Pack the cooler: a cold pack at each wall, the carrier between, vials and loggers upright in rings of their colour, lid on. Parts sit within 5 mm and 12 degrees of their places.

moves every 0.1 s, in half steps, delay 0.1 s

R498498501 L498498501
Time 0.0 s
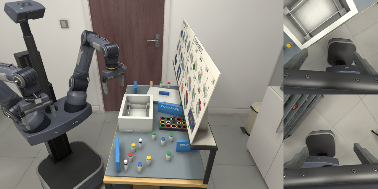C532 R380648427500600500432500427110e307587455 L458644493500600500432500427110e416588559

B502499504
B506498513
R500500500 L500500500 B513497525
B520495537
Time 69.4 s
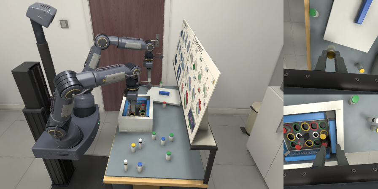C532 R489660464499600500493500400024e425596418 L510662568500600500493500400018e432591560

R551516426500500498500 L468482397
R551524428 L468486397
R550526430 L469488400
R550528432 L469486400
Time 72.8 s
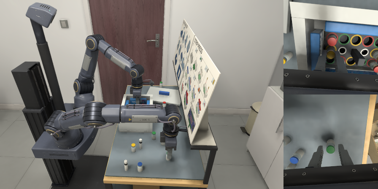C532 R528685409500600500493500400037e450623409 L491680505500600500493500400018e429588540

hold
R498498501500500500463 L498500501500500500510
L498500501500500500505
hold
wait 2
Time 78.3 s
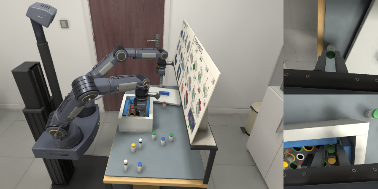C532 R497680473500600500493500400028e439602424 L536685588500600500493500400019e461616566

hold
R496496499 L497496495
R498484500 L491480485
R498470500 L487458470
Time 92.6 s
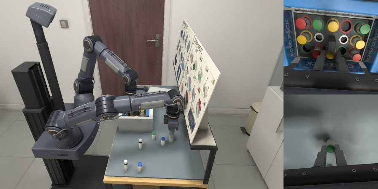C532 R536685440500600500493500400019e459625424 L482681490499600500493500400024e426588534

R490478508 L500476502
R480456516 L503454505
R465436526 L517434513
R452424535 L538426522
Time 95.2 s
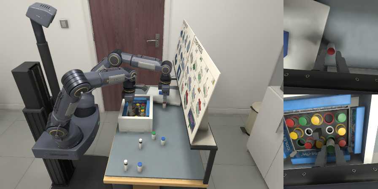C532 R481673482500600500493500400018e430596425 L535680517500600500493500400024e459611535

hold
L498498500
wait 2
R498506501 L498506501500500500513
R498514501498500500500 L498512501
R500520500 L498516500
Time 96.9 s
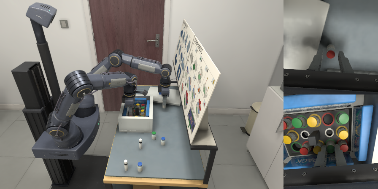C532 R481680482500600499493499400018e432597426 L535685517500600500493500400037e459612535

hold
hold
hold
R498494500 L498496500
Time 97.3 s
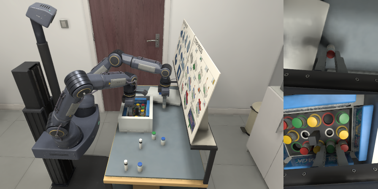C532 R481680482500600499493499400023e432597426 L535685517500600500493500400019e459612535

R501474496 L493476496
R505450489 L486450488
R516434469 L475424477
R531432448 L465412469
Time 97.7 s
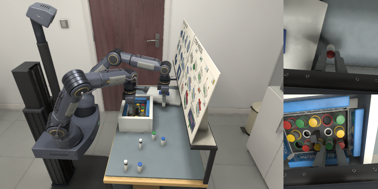C532 R483671479500600499493499400023e429596424 L532676514500600500493500400018e456608534

R547446429 L457408458e464468481
R554470417e507512473 L452416453e464470479
R558492409e514520470 L442428444e459470482
R557508413 L433448438
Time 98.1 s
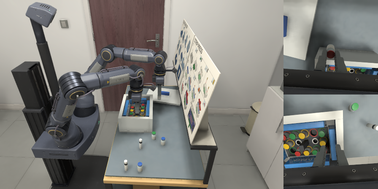C532 R494664461500600500493500400023e429597419 L521658504500600500493500400018e447601531

R556520415 L428470433
R554534417 L423490427
R550550422 L423510427
R547558429 L428526433
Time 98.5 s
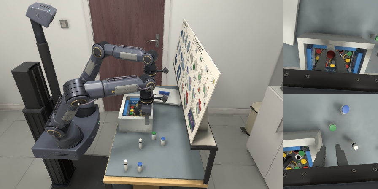C532 R506671443500600500493500400023e434603414 L506655488500600500493500400018e437595527

R536552445 L446554452
R524538463 L466576471
R513518483500500498500 L483574487
L493558496
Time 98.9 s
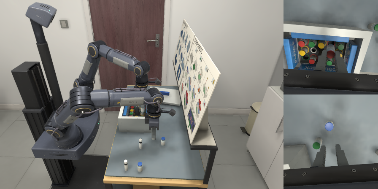C532 R512680434500600500493500400023e438608411 L497669480500600500493500400018e434594525

L498530501
hold
R498498501 L498498501
hold
L498500501
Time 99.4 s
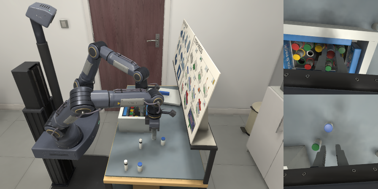C532 R512680434500600500493500400023e438608411 L497673480500600500493500400018e435594524

L499504504
L499510504
L499516504
L500520502
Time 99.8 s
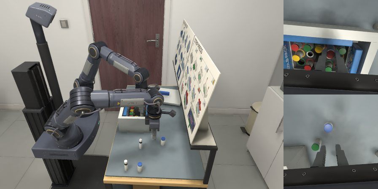C532 R512680434500600500493500400023e438608411 L497675481500600500493500400018e435595524

L498524501
L498524501
L498514501
hold
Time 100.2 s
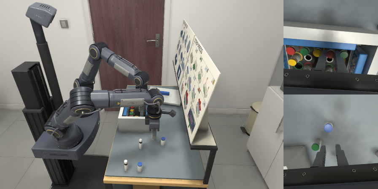C532 R512680434500600500493500400023e438608411 L497680481500600500493500400018e436596523

hold
R498498501500500500513 L500498502500500500510
L500498502500500500505
hold
hold
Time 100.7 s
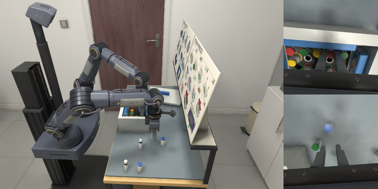C532 R512680434500600500493500400036e438608411 L498680481500600500493500400018e437596523

hold
L498500501
R499498504 L497496503
R499498512 L497474505
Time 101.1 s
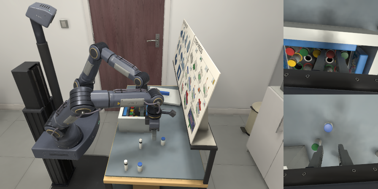C532 R512680434500600500493500400036e438608411 L497680481500600500493500400023e436596523

R499498522 L499448512500502498500
R500498535 L500428533500504498500
R500498543 L501422556500504500500
R501498539 L515438580500506500500
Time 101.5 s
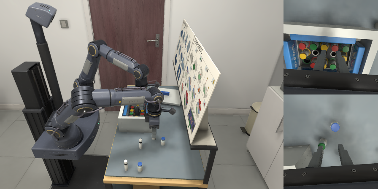C532 R513680439500600500493500400036e439608413 L498668485501600500491500400023e434593527

R499498529 L530460594500508500500
R500498515 L543480599500508502500
L548492596500508500500
L554500598500510500500
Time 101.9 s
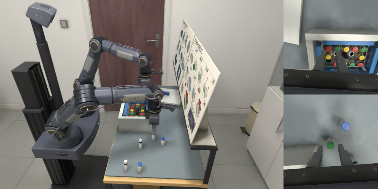C532 R513680444500600500493500400036e441608416 L507661508500600500485500401023e435591539

L554504596500510500500
L554514590500508500500
L558524589500508498500
L561536585502508499500
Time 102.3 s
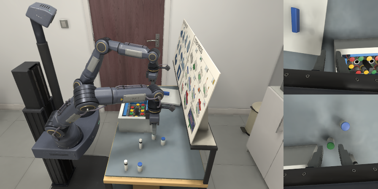C532 R513680444500600500493500400036e441608416 L520664528500600499478499402023e443596545

L559542579502506499500
L558550574500506500500e555546512
L557552570500506500500
L546544555500506498500
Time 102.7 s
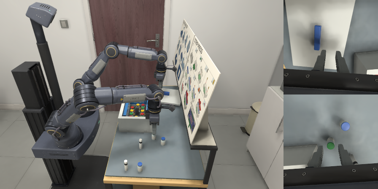C532 R513680444500600500493500400036e441607415 L533675544499600500473500404023e455606548

L532532539
L514514520
L502502507
hold
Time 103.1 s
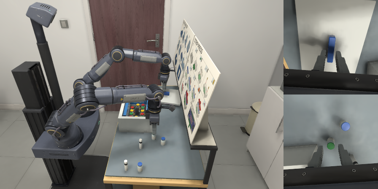C532 R513680444500600500493500400036e441607416 L538679550500600500472500404023e459610550

L498498500500500500500
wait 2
R496510499
R496520499
R498524500
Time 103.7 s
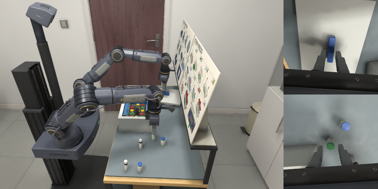C532 R513682444500600500493500400036e441608415 L538679550500600500472500404023e460610550

R498520501
hold
R496502499
hold
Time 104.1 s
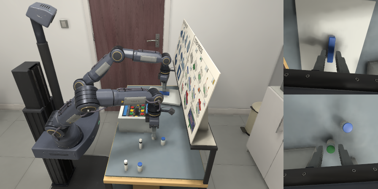C532 R513685444500600500493500400036e441608415 L538679550500600500472500404023e460610550

R498498500
R498498500500500502464
hold
R498498501500500500500
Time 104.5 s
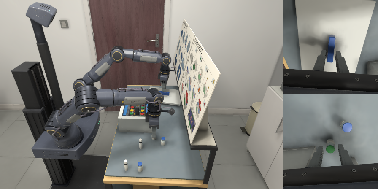C532 R513685444499600500493500400028e442609415 L538679550500600500472500404023e460610550

hold
hold
hold
R498494500
R498474500e499502498
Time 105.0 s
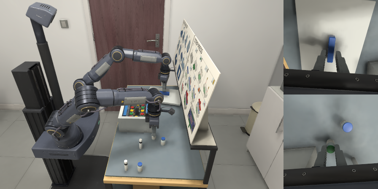C532 R513685444500600500493500400019e442609415 L538679550500600500472500404023e460610550

R500448500
R498420500
R495400505
R488398522
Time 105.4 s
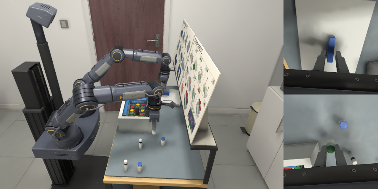C532 R513669444500600500493500400019e439606417 L538679550500600500472500404023e459610550

R480410540
R465434566
R457464582
R452482595e494486525
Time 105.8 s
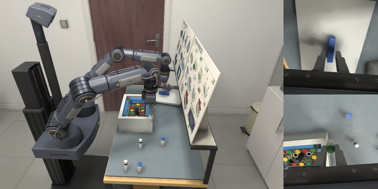C532 R506655457500600500493500400019e436601423 L538679550500600500472500404023e460610550

R449492599e498490524
R449498597
R450504595
R449512597
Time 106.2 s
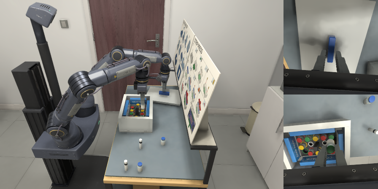C532 R496654479500600500493500400019e435598429 L538679550500600500472500404023e460610550

R452518593
R453528591
R456538586
R462548569
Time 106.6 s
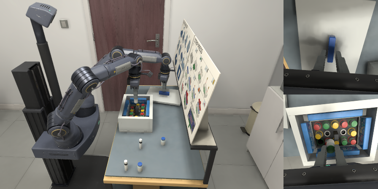C532 R486660498500600500493499400019e437598438 L538679550500600500472500404023e460610550

R470556554
R485552527e520514511
R494546509
R498528500
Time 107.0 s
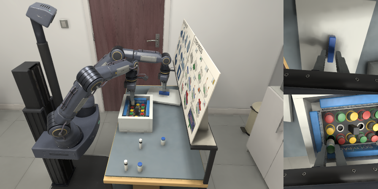C532 R483672506500600500493500400019e441600441 L538679550500600500472500404023e460610550

hold
R499498498
hold
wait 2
R499502498500500498500 L499512498500500500510
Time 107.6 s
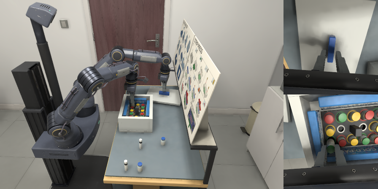C532 R483673506500600500493500400019e441600441 L538679550500600500472500404023e460610550

R499508496 L499524498
R499514496 L499528498
R499520498498500500500 L498526500
R498524500 L500524500
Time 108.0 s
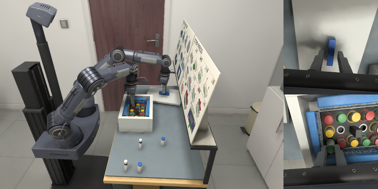C532 R483676506500600500493500400019e441601441 L538684549500600500472500404033e461612550

R498524500 L500522500
R498514500 L498512500
hold
hold
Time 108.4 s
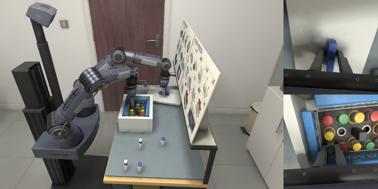C532 R483680506501600499493499400019e442601442 L538688549500600500472500404033e461612550

R497498497500500500510
R497498497500500500505
hold
hold
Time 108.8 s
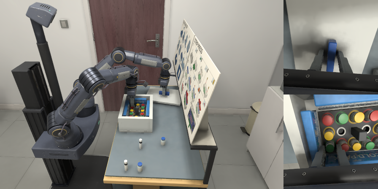C532 R483680505501600499493499400026e442601441 L538688549500600500472500404033e461612550

hold
hold
R498494500
R499474496
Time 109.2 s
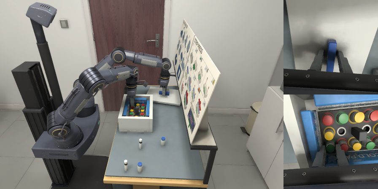C532 R483679505500600499493499400024e442601441 L538688549500600500472500404033e461612550

R499448487
R497430462
R496426435
R495442412
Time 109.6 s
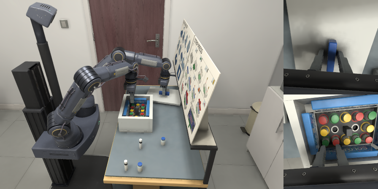C532 R483666498501600499493499400024e435597436 L538688550500600500472500404033e461612550

R495460396e452484435
R495474389
R494484391
R493492387
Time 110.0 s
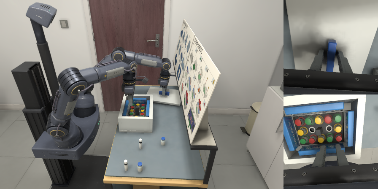C532 R482660474501600500493500400024e423593422 L538688549500600500472500404033e461612550

R495502389
R495510387
R494518391
R494524393500500500500
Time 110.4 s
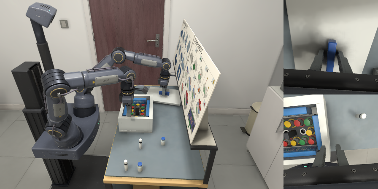C532 R480662451501600500493500400024e411591415 L538688549500600500472500404033e461613550

R495526389
R495526389
R494524393
R496524394
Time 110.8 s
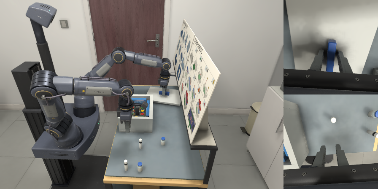C532 R479668427501600500493500400024e404591412 L538688549500600500472500404033e461613550

R497526390
R494526393
R495524398e504512476
R495520414
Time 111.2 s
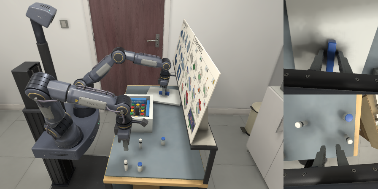C532 R479674403501600500493500400024e403592408 L538688549500600500472500404033e461612550

R495514437
R498506468
R498502491
hold
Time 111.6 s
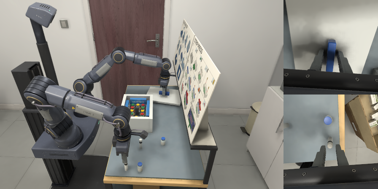C532 R478676395501600500493500400024e404593406 L538688549500600500472500404033e461612550

R498498501
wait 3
R500498502
hold
hold
R498498501
hold
R498506501500500500507
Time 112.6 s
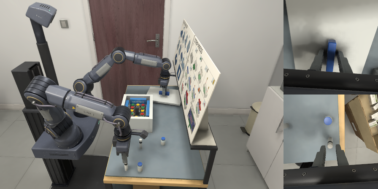C532 R478676395501600500493500400024e404593406 L538688549500600500472500404033e461612550

R497520503
R497528503501500502500
R497528503
R498520501
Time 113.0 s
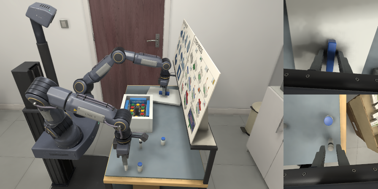C532 R478681395499600500493500400031e406594405 L538688549500600500472500404033e461612550

hold
hold
R498498501
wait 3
R498498501500500500469
hold
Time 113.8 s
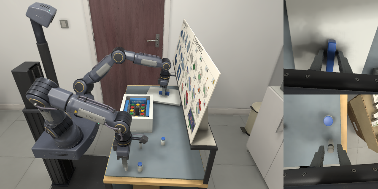C532 R478682395499600500493500400031e406594405 L538688549500600500472500404033e461612550

hold
hold
hold
hold
